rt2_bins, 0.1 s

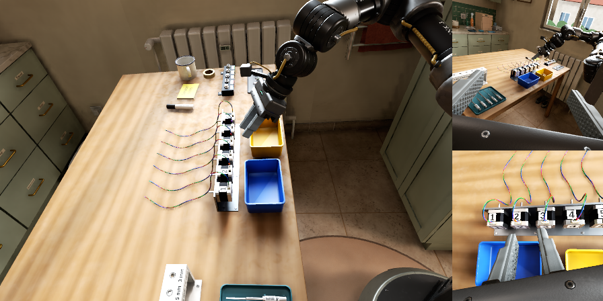R 276 -674 184, 55 -25 -80, -48 -88 -5, 26. L 388 68 385, -4 -100 -7, -100 4 -2, 110. Camera 600 -252 664, -36 -59 -72, -79 60 -11

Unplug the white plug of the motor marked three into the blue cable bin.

0 127 123 123 129 135 116 194 128 128 128 128 128 128 0
